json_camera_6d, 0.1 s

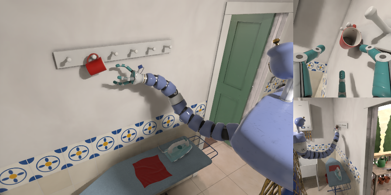R -172 -132 1000, -92 -8 -39, -34 -34 87, 98, tips 0 -57 146, 50 29 147, -50 29 146. Camera 2049, 0 -88 -48
{"arm": {"position": [-0.172, -0.132, 1.000], "rotation": [0.204, -0.936, -0.285, -0.344, -0.341, 0.875], "gripper": 0.098, "thumb": [0.000, -0.057, 0.146], "index": [0.050, 0.029, 0.147], "middle": [-0.050, 0.029, 0.146]}}

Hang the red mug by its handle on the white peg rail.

{"arm": {"position": [-0.145, -0.113, 0.999], "rotation": [0.207, -0.936, -0.283, -0.357, -0.342, 0.869], "gripper": 0.098, "thumb": [0.000, -0.057, 0.146], "index": [0.050, 0.029, 0.147], "middle": [-0.050, 0.029, 0.146]}}
